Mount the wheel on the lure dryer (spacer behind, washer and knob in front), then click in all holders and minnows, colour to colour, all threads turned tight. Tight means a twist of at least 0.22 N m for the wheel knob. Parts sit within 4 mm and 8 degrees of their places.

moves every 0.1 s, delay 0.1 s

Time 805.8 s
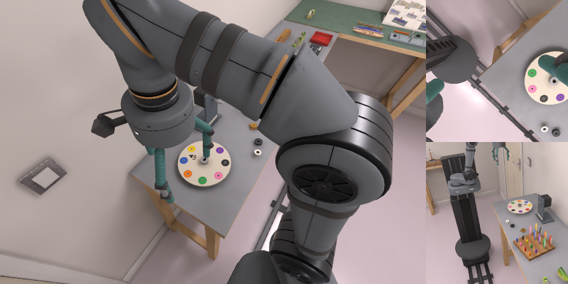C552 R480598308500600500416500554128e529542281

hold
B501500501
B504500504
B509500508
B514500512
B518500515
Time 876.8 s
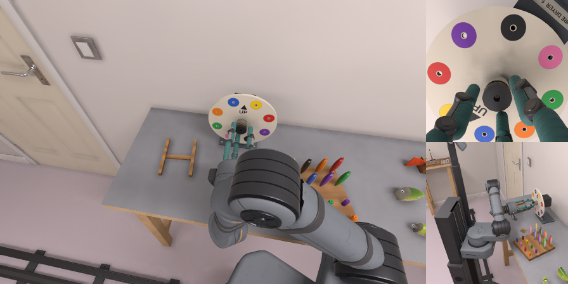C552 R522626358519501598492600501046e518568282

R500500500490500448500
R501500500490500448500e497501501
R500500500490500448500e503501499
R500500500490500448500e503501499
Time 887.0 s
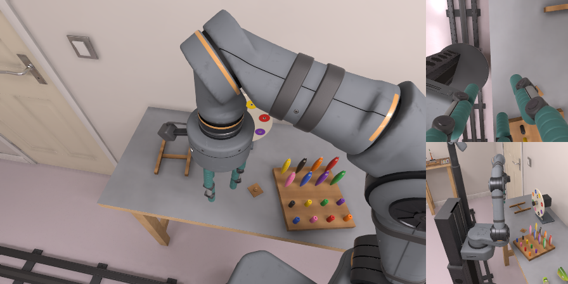C552 R503606302501600500448501585049e552547276

B521452500
B522446500
B524442500
B526441501
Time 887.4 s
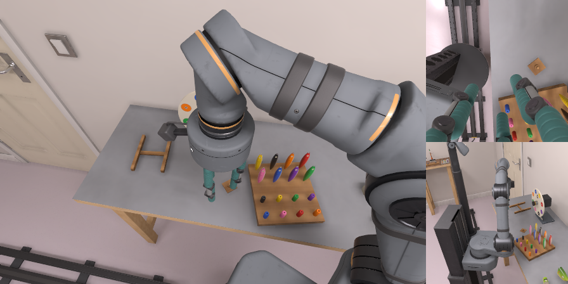C552 R503606302501600500448501585049e550547276

B525442501
B522446500
B520452500
B517460500
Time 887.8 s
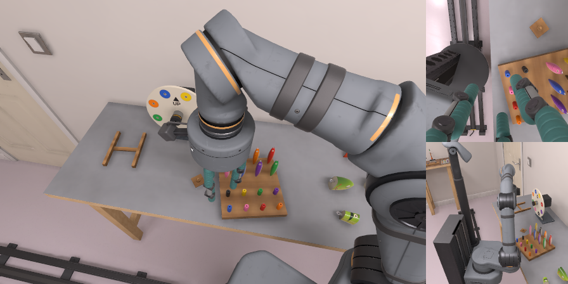C552 R503606302500600500448500585049e549547276

B513469500
B509480500
B504491500
hold
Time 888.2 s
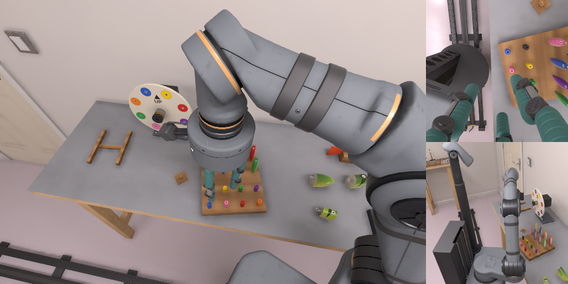C552 R503606302500600500448500585049e552547276

hold
hold
hold
hold
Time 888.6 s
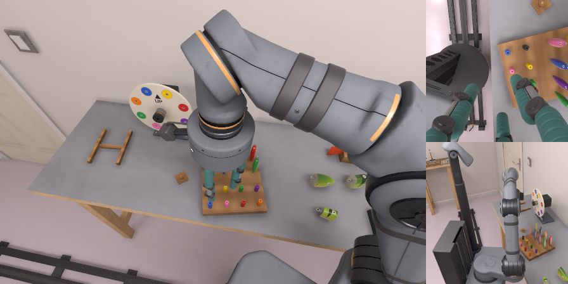C552 R503606302500600500448500585049e553547275

hold
R497496504500500500480
R494495508
R490505512
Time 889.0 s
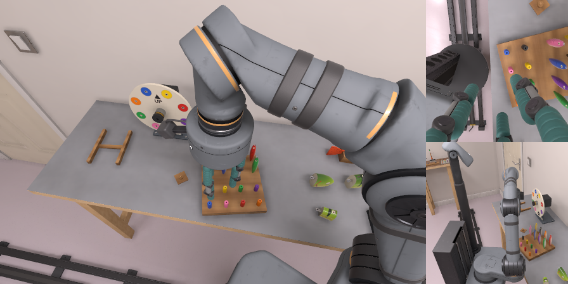C552 R502604304500600500448500585048e552547276

R488519515
R490537514
R493552510
R496559506
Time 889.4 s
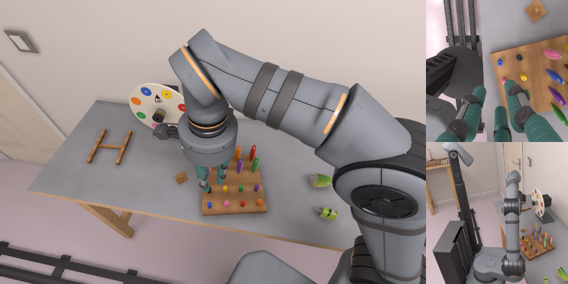C552 R498616309501600499448501585029e548551280

R498558503
R499551501
R500542500
R500529500
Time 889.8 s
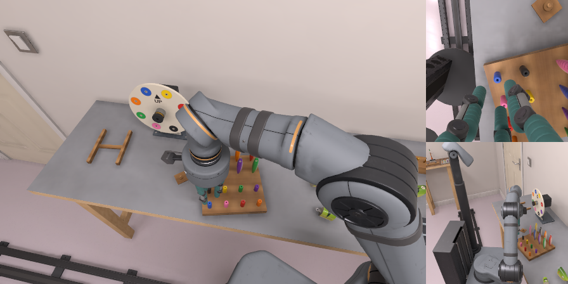C552 R497640311501600499448501585029e545558279

R500517500
R500507500
hold
hold
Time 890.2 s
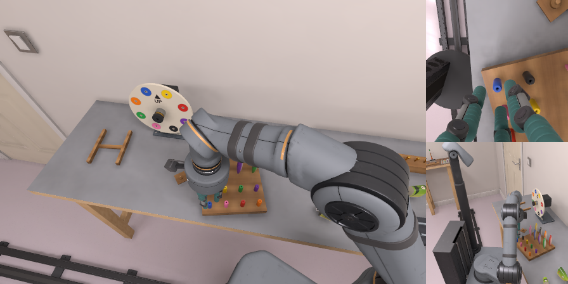C552 R497646311500600500448500585029e545560279

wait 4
R499500500
hold
hold
hold
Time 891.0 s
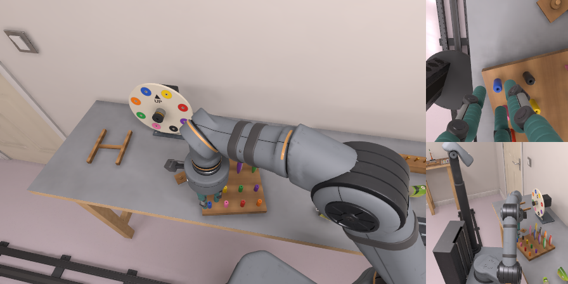C552 R497646311500600500448500585029e545560279

R501505500
R501512500500500501493
R501520500
R500523501e497504503
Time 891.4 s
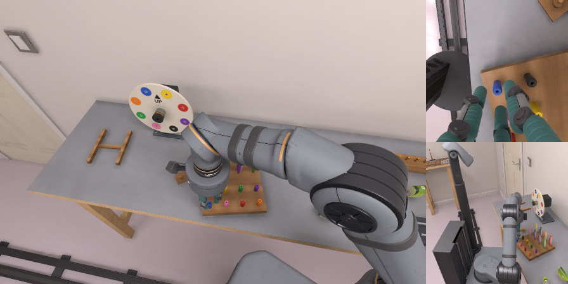C552 R497650311500600500448500586024e545561279

R500519501e497501504
R500511501500500500478e499500502
R500505499e499499501
R500502499
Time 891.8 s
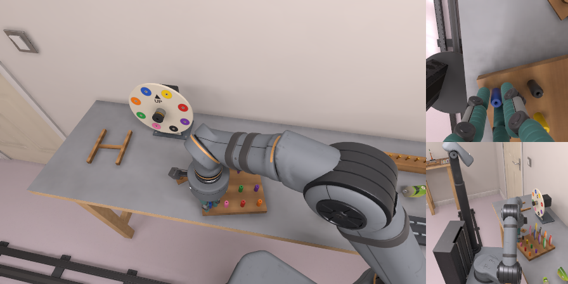C552 R497657311500600500448500586015e543562280

hold
hold
R500494501
R500488501
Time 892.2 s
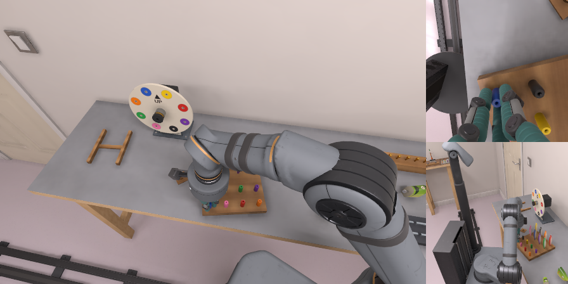C552 R497657311500600500448500586013e543562280

R497482503501500500500
R493478508504500499500
R487474518511500498500
R480472526519500496500
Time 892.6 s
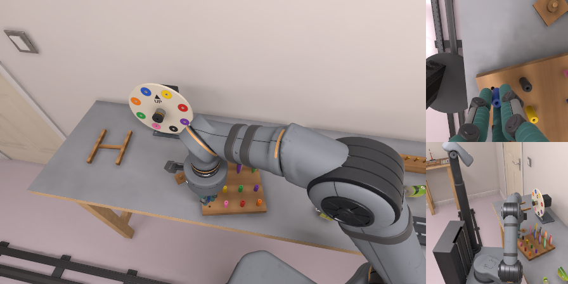C552 R495648314500600504448496585012e544560280

R475470529524500495500
R472469529527500495500
R470470530528500495500
R467472529528500495500
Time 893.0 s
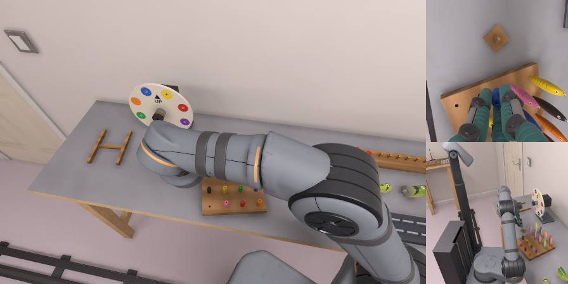C552 R485635326507592538447471580012e536559278

R465473529528500495500
R463475529529500495500
R462477529529500495500
R462479529528500495500
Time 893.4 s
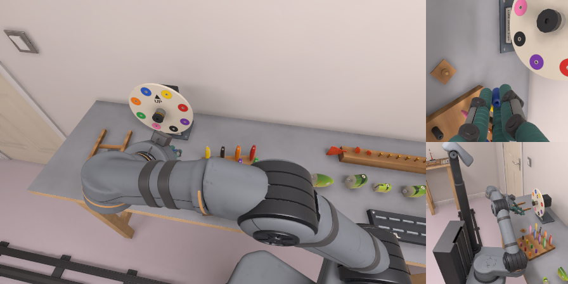C552 R469624339513569572444445563012e520565276

R463480531528500495500
R465481533528499495500
R468480535528499495500
R472480536527499495500
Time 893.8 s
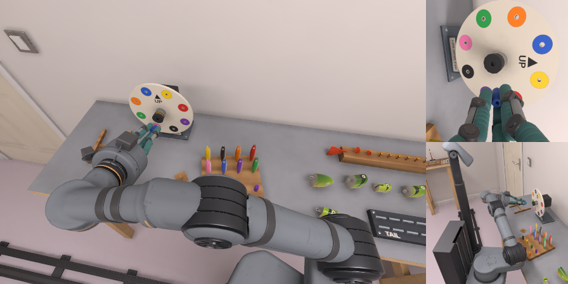C552 R454615352518534592440429537012e501577277

R477482534524499495500
R483485530519499496500
R489490523512499498500
R495494516
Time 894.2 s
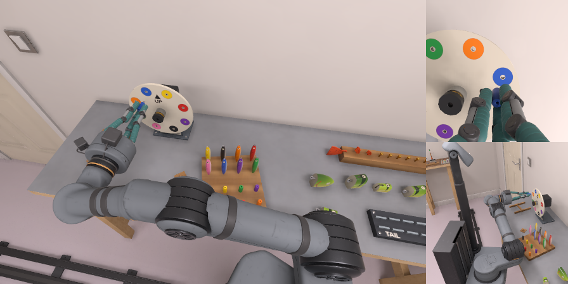C552 R445607366519503598435425515012e489590283

R499498509
hold
R500500500
hold
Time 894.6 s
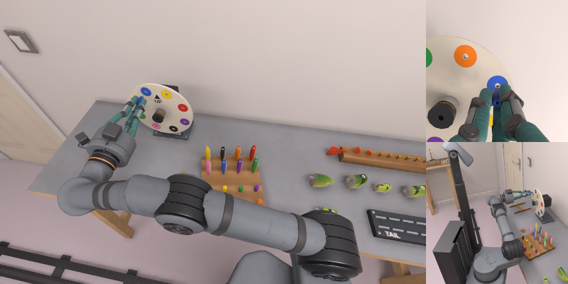C552 R444606369518501598435425512012e487592285

hold
hold
R502500504501500500500
R503500507
R504500509
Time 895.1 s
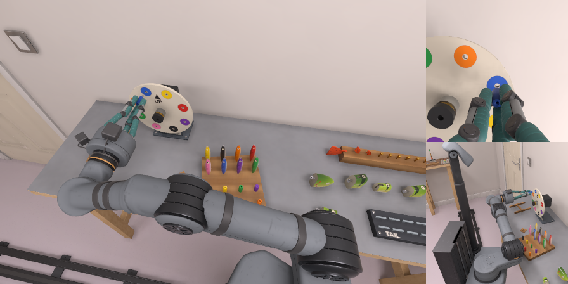C552 R445606369518500598435425512012e487592286

R503500509
R502500508
R501500507
R501500508
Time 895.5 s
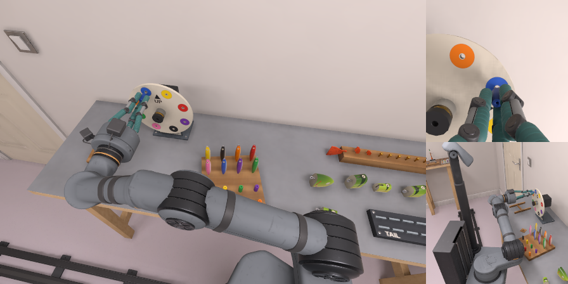C552 R446606373518500598435425512012e488592288

R502500509
R502500508
hold
hold
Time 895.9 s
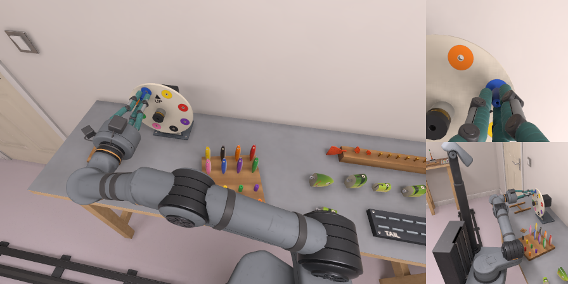C552 R446606375518500598435425512012e488592289

R503500510
R504501514
R505501517
R506501519
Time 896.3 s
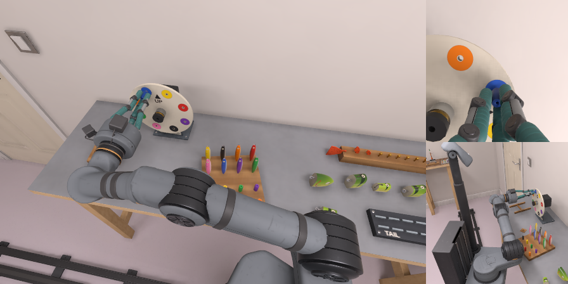C552 R446606376518500598435425512012e488593290

R506501519
hold
R504501510
R502501505
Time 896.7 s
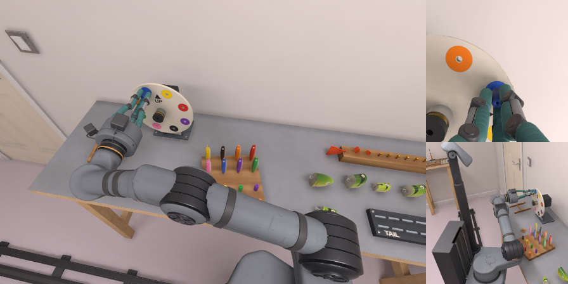C552 R446606378517500598435425511012e489593291

R501500501
R500500497
hold
hold
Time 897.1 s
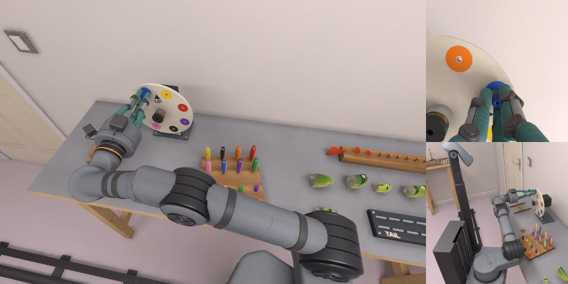C552 R446606376518500598435425511012e489592289

R500500497500500500516
hold
R500500497
hold
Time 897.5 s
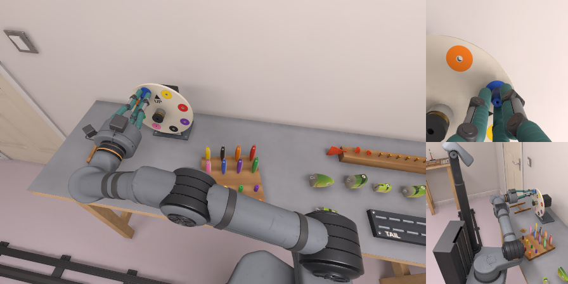C552 R446606376517500598435425511018e489592289

hold
hold
R500500499
R499500493
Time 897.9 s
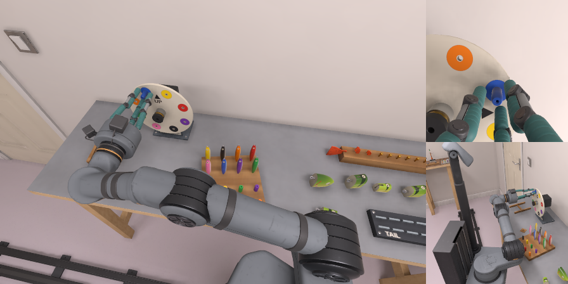C552 R446606376518500598435425511029e489592289

R498501485
R502503471496500500500
R510506460490500501500
R524509456482501503500
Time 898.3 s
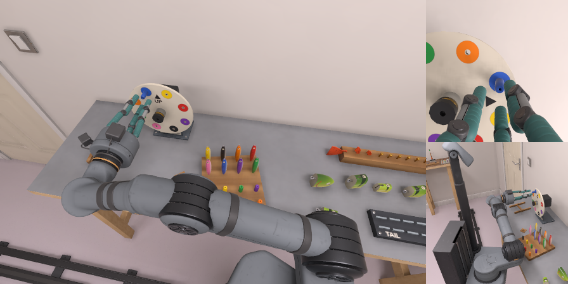C552 R447607366517504598435425514029e490591285

R536510459477501505500
R544510466474501505500
R549509471473501504500
R552508475473501504500
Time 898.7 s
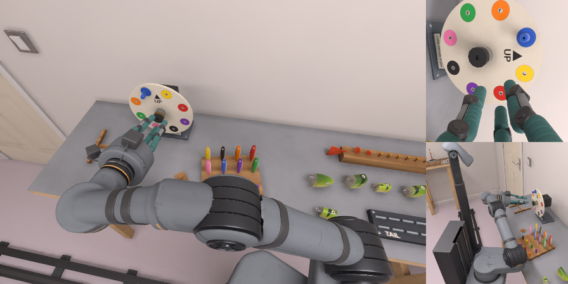C552 R462611350516537592440430539029e505575276

R554508477473501505500
R554511480472501505500
R554515481472501504500
R552519482473500504500
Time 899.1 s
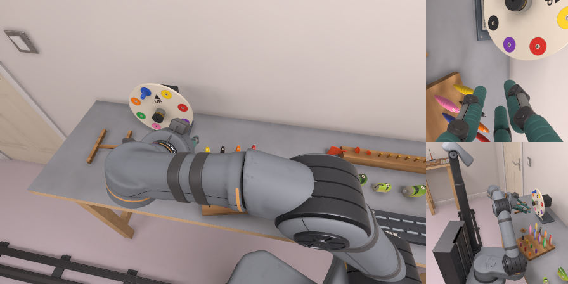C552 R485616340512570570444447563029e530559274

R551522482473500505500
R549526481473501505500
R546530481473501505500
R541535483474500504500
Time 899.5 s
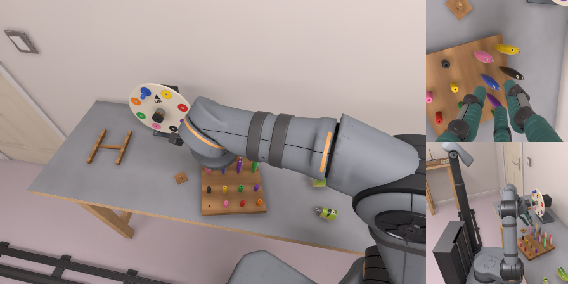C552 R507626332506592538447471579029e550551274

R536537484475500504500
R527536486479500504500
R518533490485500503500
R510525494491500501500e500511511
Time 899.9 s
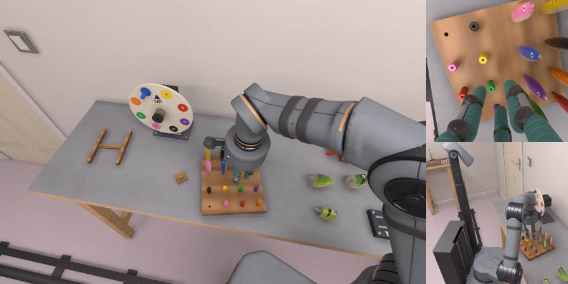C552 R521642326500600506447495585029e559551279

R504516498
R501507499
R500502499500501500500
hold
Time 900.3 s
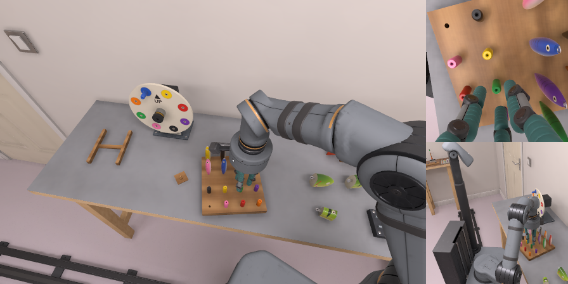C552 R523648325500600500447500585029e559554282

R500500500500500500500
R500501500
R500505500
R500510500500500500493
R500517500
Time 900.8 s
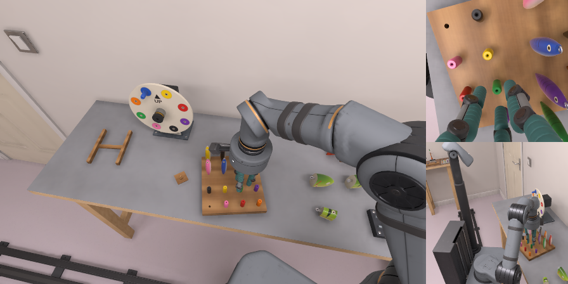C552 R523649325500600500448500585029e559555283

R500520500
R500516500
R500509500500500500478
R500504500
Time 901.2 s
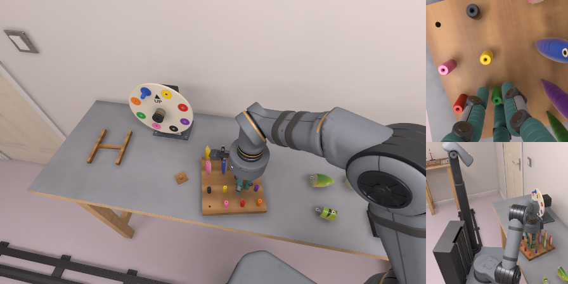C552 R523656325500600500448500585022e558557284

R500502500
hold
hold
R500495500
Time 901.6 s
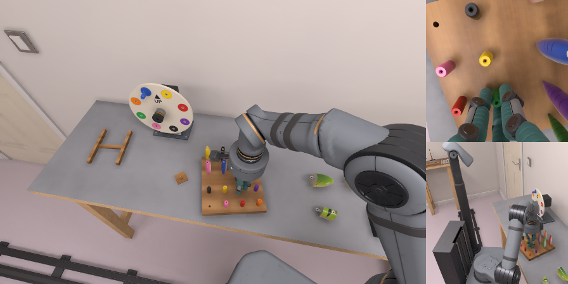C552 R523657325500600500448500585013e557558284

R500489500
R497483501
R491479502501500500500
R479473504506500499500
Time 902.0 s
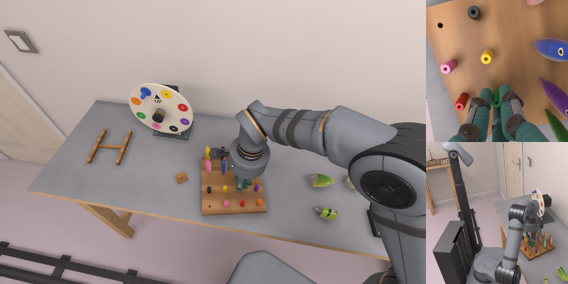C552 R522653325499600500448500585012e558556283

R466468506512500498500
R456465506518500496500
R450466507523500495500
R446469509526500495500
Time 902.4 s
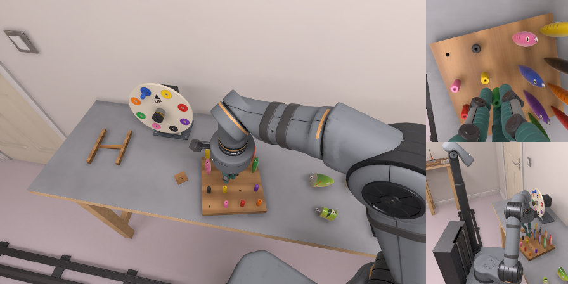C552 R509639327502599516448487584012e552553280

R444472510526500495500
R442477511526500495500
R440482513527500496500e443524494
R439487515527500496500e440532494
